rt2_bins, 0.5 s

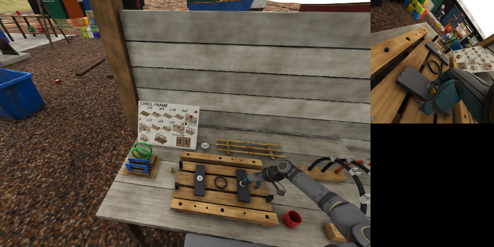R 448 -108 69, 1 -1 -100, 24 97 0, 24, tips 13 12 104, 12 61 105, 6 37 62. Base. Camera 23 168 820, 75 10 -65, 13 -99 0

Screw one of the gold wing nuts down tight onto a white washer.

0 142 136 126 128 128 154 186 128 130 128 128 126 128 128 128 128 128 128 128
